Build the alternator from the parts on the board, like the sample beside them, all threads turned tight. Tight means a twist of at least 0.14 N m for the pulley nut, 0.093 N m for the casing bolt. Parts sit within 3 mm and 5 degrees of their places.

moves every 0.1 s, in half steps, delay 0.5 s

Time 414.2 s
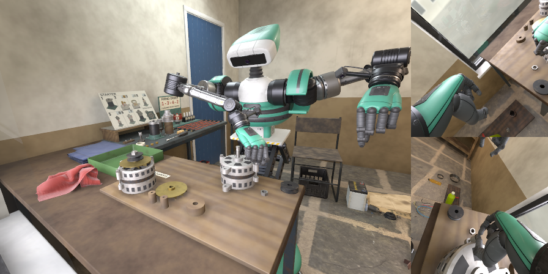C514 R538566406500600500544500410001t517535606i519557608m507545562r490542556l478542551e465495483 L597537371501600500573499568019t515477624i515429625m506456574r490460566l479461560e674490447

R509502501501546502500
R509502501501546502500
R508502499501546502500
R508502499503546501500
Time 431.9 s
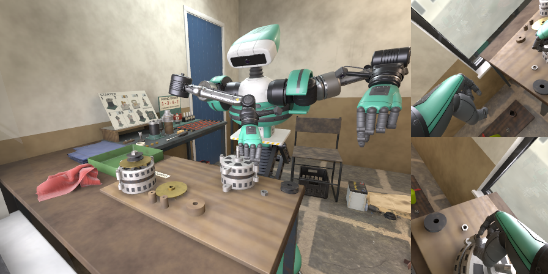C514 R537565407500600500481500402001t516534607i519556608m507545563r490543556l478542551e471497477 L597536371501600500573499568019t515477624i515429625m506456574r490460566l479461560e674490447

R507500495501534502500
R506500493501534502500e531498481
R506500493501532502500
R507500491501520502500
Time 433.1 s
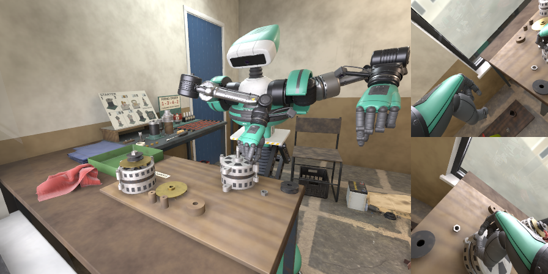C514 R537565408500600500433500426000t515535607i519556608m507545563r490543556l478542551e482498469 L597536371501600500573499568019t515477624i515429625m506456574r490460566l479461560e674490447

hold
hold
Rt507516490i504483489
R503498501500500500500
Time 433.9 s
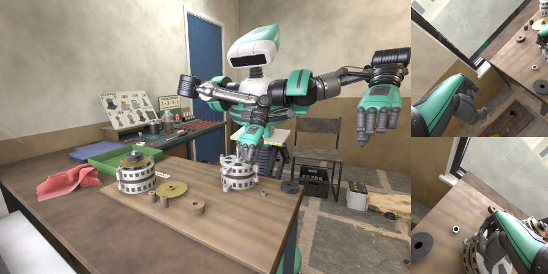C514 R536566407500600500432500426000t513542603i520551606m507545563r490543556l478542551e482498469 L597537371501600500573499568019t515477624i515429625m506456574r490460566l479461560e674490447

hold
Rt507517487
Ri505484486
hold
Rt506514489i504486488m500500501l500499501
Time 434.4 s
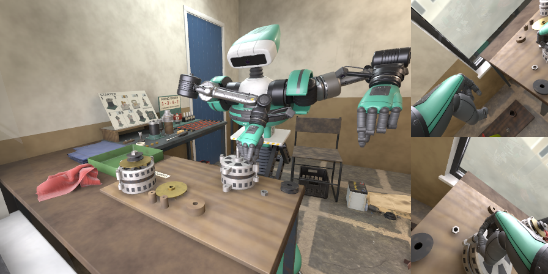C514 R536565407501600500432500427000t513542605i519550607m507545563r490543556l478542551e481498470 L597537371501600500573499568019t515477624i515429625m506456574r490460566l479461560e674490447

Rt505504495i503497495m500500502r500500503l501498503
Rt504491500i500511500m499499507r500498508l501498506
R503498501t502485503i498516502m499497509r500498506
Rm500499508
Rt500492502m500501505r500500502l500500502
Ri499501500r500500502
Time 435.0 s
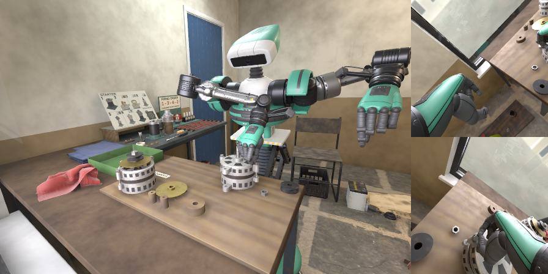C514 R536565407501600500432500427000t514542604i520550607m507545563r490543556l478541551e481499470 L597537371501600500573499568019t515477624i515429625m506456574r490460566l479461560e674490447

Rt501499500r500500502l500500502
Rt501501500i499499500r500500502
Rt500502500
Rl501499501
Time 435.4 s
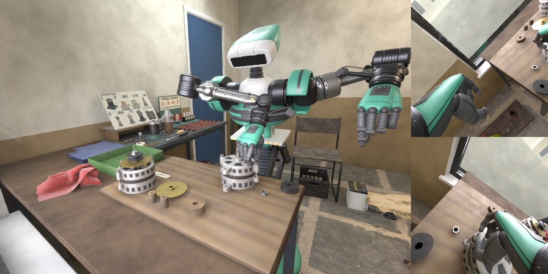C514 R536565407501600500432500427009t516529606i519565608m506543573r490541563l478540557e481498470 L598537371501600500573499568019t515477624i515429625m506456574r490460566l479461560e674490447

Rt500502500i500499500
hold
R506492498t501503500i500499500
R511482496501498502500
R510468498501488502500
R503460501501478502500t500500499
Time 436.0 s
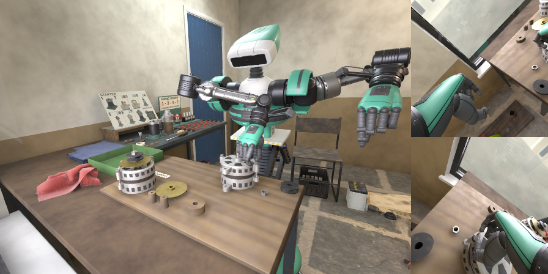C514 R536565407501600500432500427011t517529607i518565608m506544574r490541566l479539560e481498470 L598537371501600500573499568019t515477624i515429625m506456574r490460566l479461560e674490447

R490452508500470500500t500499500
R481448516500464500500
R470454527500460500500e440478549
R460464535500460500500e433480560
R455478539500460500500
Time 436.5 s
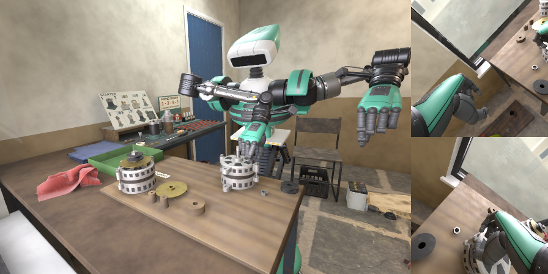C514 R538562407500600500434500424008t518531607i518564608m506544574r490541566l479539560e482497469 L597537371501600500573499568019t515477624i515429625m506456574r490460566l479461560e674490447

R452488542500460500500
R451498545500460500500
R450504543500462500500
R452512542502462499500
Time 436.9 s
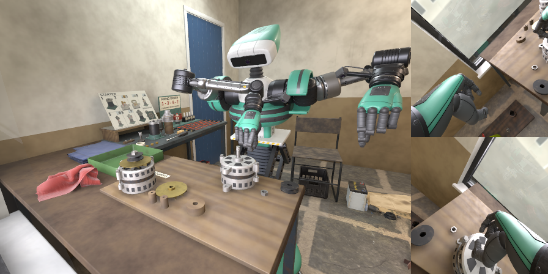C514 R534552410499600500455500411008t518530607i518564608m506544574r490541566l479539560e473493477 L597537371501600500573499568019t515477624i515429625m506456574r490460566l479461560e674490447

R454518542502460499500e453520583
R461522537500460500500
R467528530498460501500
R476532522500462500500
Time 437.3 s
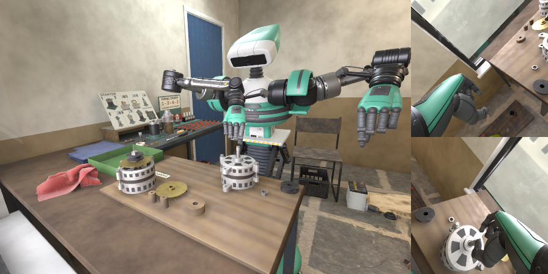C514 R525549418499600500482500402009t518530607i518564608m506544574r490541566l479539560e459493491 L597537371501600500573499568019t515477624i515429625m506456574r490460566l479461560e674490447

R484532513500462500500
R491526506500466500500
R496520501500470500500
R500510500500482500500
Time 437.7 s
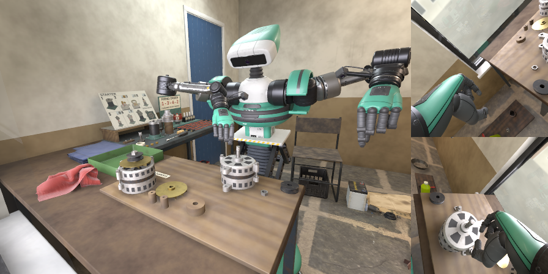C514 R515552427499600500510500400009t518530607i518564608m506544574r490541566l479539560e449497508 L597537371501600500573499568019t515477624i515429625m506456574r490460566l479461560e674490447

hold
hold
hold
hold
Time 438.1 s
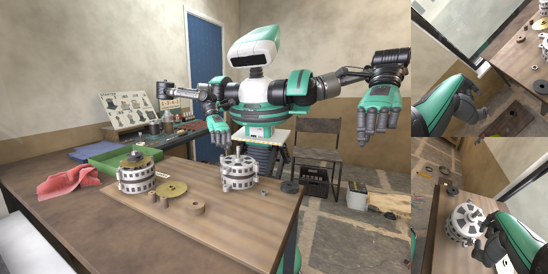C514 R511559430498600499536500407009t518530607i518564608m506544574r490541566l479539560e446502515 L597537371501600500573499568019t515477624i515429625m506456574r490460566l479461560e674490447

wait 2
R498504501501508502500
R494508502501518502500
R492510501500524500500
R492512501500526500500e501498497
R496516501500518500500e502498495
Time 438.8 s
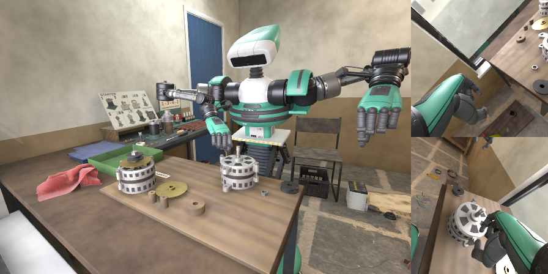C514 R511560430498600499543500410009t518530607i518564608m506544574r490541566l479539560e446503516 L597537371501600500573499568019t515477624i515429625m506456574r490460566l479461560e674490447

R498518501500510500500
R500516500
R500512500
R501508502
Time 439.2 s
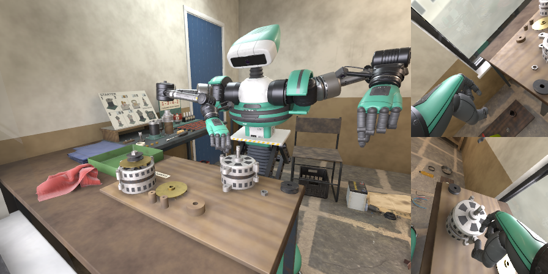C514 R510562430498600500534500406009t518530607i518564608m506544574r490541566l479539560e446504516 L597537371501600500573499568019t515477624i515429625m506456574r490460566l479461560e674490447

R501506502
hold
hold
hold
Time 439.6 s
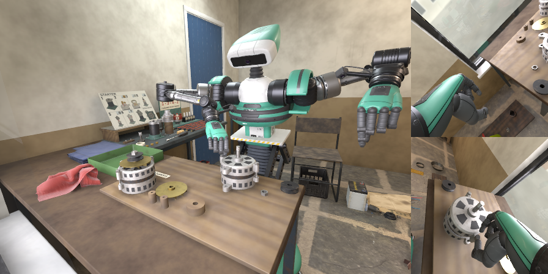C514 R510565430498600500525500403009t518530607i518564608m506544574r490541566l479539560e446504515 L597537371501600500573499568019t515477624i515429625m506456574r490460566l479461560e674490447

Rt499505500i500495500
hold
Rt500504500i501495500
Rt500501500i500495500
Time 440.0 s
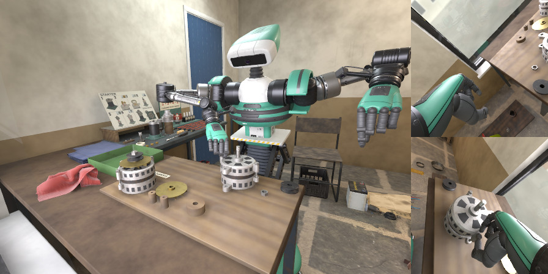C514 R510567430498600500525500403009t518530607i518564608m506544574r490541566l479539560e446505515 L597537371501600500573499568019t515477624i515429625m506456574r490460566l479461560e674490447

Rt500497500i500495500
Rt501501498i501496498
Rt501510494i502489493m500500497r500500498l500501498
Rt502518489i504483487r500500497l501500497
Rt502520488i504481486m500500497r500500497l501500497
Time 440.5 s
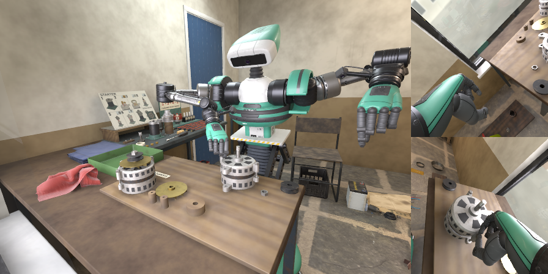C514 R510567430498600500525500403002t517534607i519559608m506544574r490541566l479539560e446505515 L597537371501600500573499568019t515477624i515429625m506456574r490460566l479461560e674490447

Rt503521487i505479485m500500497r500500497l501500497
Rm500500497r500500497
Rm500500497r500500497l500500498
Rm500500497r500500497l500500498
hold
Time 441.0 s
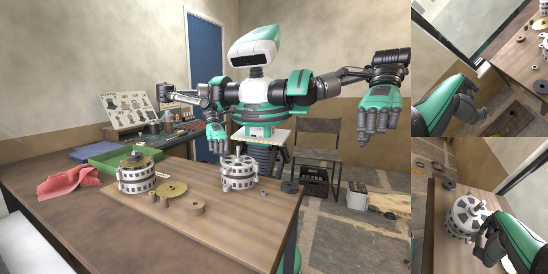C514 R510566430498600500525500403001t518534606i518557608m506544572r490541564l479539557e446505515 L597537371501600500573499568019t515477624i515429625m506456574r490460566l479461560e674490447

Rm500500497r500501497l500501498
hold
Rm500500497
Rm500501498r499501499l500501499
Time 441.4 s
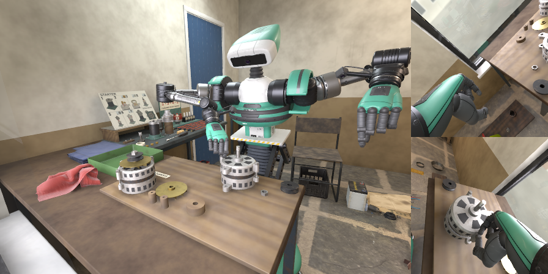C514 R510566430498600500525500403001t518535606i518557609m506544568r490540560l479539554e446505515 L597537371501600500573499568019t515477624i515429625m506456574r490460566l479461560e674490447

hold
hold
Rr500501499l500501499
hold
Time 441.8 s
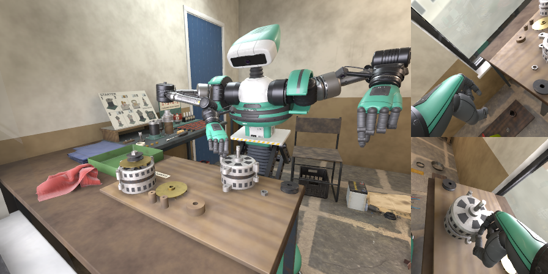C514 R510566430498600500525500403001t518535606i518557609m506544564r490541557l479540552e446505515 L597537371501600500573499568019t515477624i515429625m506456574r490460566l479461560e674490447

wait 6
R500500500500506500500
R498500501500516500500
R498500501500524500500
R498502501500526500500
R498502501500528500500
R498502501501528502500
R496502501503528501500
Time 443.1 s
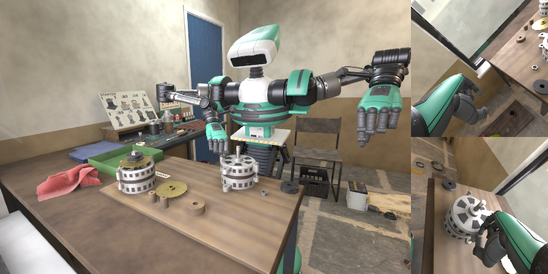C514 R510566430498600500524500403001t518535606i518557609m506545563r490543556l478542551e446505515 L597537371501600500573499568019t515477624i515429625m506456574r490460566l479461560e674490447

R496502501502528499500e504496483
R496502501500522500500
R496502501500512500500
hold
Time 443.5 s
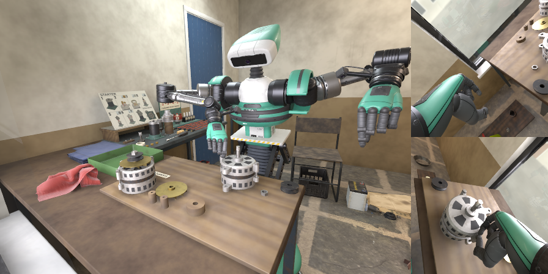C514 R510566430498600500506500400001t516535606i519557609m506545563r490543556l478542551e446505512 L598537371501600500573499568019t515477624i515429625m506456574r490460566l479461560e674490447

hold
hold
hold
R498500501500500500500
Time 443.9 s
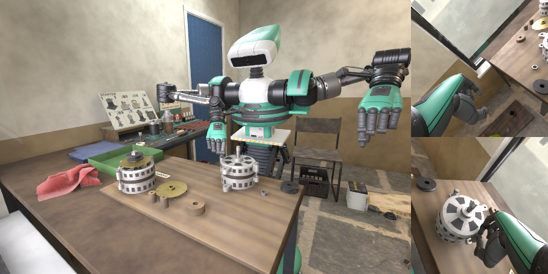C514 R510566430498600500489500401001t515535606i519557609m506545563r490543556l478542551e447505509 L598537371501600500573499568019t515477624i515429625m506456574r490460566l479461560e674490447

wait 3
Rt504514492i502486491
Rt501502499i501497499
Rt499499500i499501500
Rt499498500i498502500
Rt499497500i499503500
Rt500497500i499503500
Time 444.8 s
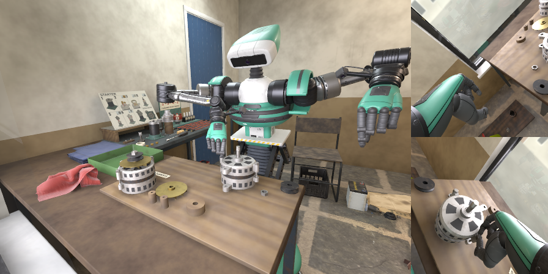C514 R510566430498600500488500401001t515535606i519557609m506545563r490543556l478542551e448505508 L598537371501600500573499568019t515477624i515429625m506456574r490460566l479461560e674490447

Rt501496500i499505499m500499503r500499502l500499502
Rt502498500m500500506r500499504l500499503
Rm500500506r500497505l501498506
Rt502501500m500500506r500499506l501499503
